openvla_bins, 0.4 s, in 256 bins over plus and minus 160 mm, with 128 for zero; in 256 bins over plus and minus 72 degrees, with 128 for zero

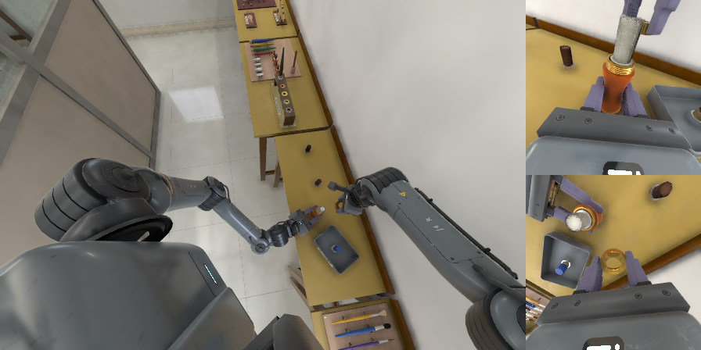R 314 123 702, 1 36 93, 30 -89 34, 42. L 239 165 780, 85 -37 37, 49 81 -31, 34. Base. Camera 825, 0 -36 -93

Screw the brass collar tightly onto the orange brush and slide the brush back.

85 125 99 128 121 111 89 128 128 128 128 128 128 0 128 128 128
